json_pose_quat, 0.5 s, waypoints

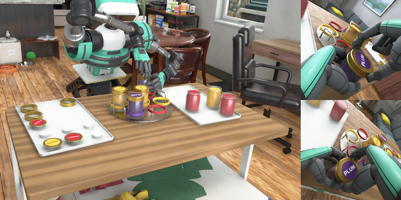R 421 1 99, 1 -1 -100, 95 -32 2, 64, tips 16 7 124, 24 87 126, 6 87 125, -10 43 56, -22 42 51. L 420 0 54, -36 -90 -25, -93 38 -1, 61, tips 13 -10 124, 21 -85 125, 4 -86 126, -13 -86 122, -28 -81 110. Base. Camera 1612 -965 580, -71 60 -37, 63 77 6
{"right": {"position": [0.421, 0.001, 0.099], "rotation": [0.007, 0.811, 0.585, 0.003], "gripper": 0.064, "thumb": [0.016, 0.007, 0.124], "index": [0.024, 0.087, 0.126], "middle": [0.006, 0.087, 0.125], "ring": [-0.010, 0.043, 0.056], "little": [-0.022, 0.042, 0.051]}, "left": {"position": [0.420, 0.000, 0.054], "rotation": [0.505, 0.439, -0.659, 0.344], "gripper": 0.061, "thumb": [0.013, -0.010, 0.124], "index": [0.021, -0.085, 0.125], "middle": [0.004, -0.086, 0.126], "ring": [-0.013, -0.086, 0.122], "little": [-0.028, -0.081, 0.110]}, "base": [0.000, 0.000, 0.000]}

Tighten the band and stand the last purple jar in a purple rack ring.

{"right": {"rotation": [0.007, 0.814, 0.581, 0.002], "gripper": 0.049, "thumb": [0.021, 0.033, 0.121], "index": [0.022, 0.076, 0.126], "middle": [0.006, 0.077, 0.124], "ring": [-0.011, 0.042, 0.056], "little": [-0.021, 0.042, 0.051]}, "left": {"position": [0.420, 0.000, 0.053], "rotation": [0.502, 0.442, -0.657, 0.347], "gripper": 0.078, "thumb": [0.015, 0.000, 0.124], "index": [0.021, -0.094, 0.125], "middle": [0.004, -0.095, 0.126], "ring": [-0.013, -0.095, 0.122], "little": [-0.027, -0.089, 0.109]}}
